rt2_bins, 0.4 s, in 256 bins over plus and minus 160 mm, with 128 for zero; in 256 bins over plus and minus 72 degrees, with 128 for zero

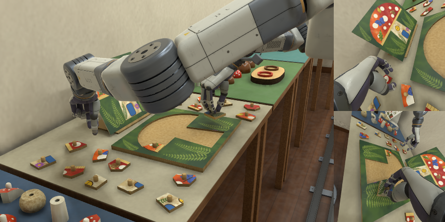R 404 -36 72, 0 0 -100, 53 84 0, 5, tips 15 35 124, 23 55 125, 6 56 126, -10 41 61, -21 40 55. L 640 267 73, 0 -1 -100, -78 63 0, 33, tips 15 -23 124, 24 -71 126, 6 -71 125, -9 -40 65, -21 -39 59. Base. Camera -39 885 483, 52 -76 -38, -83 -56 -2

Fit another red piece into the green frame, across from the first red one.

0 114 172 128 128 128 66 255 128 128 128 128 128 128 128 128 128 128 128 128 128 128 128 165 145 124 128 128 119 167 128 128 128 128 128 128 128 128 128 128 128 129 128 128 128 128 128 128
